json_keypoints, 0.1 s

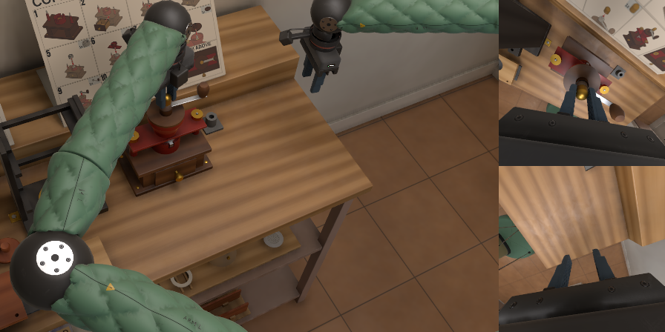R 826 -3 981, 0 0 -100, 100 -4 0, 41. L 827 347 1023, 0 0 -100, 47 -88 0, 21. Camera -17 624 2065, 49 -30 -82, -36 -93 12
{"right": {"points": [826.5, -3.6, 1101.2, 796.1, -2.3, 981.3, 856.5, -4.6, 981.2]}, "left": {"points": [827.1, 347.5, 1142.8, 836.6, 329.1, 1022.8, 817.5, 365.3, 1022.7]}}

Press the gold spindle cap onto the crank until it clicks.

{"right": {"points": [826.9, -3.7, 1101.3, 796.5, -2.3, 981.3, 857.0, -4.5, 981.2]}, "left": {"points": [827.8, 347.5, 1147.2, 835.2, 332.7, 1027.2, 820.1, 361.3, 1027.1]}}
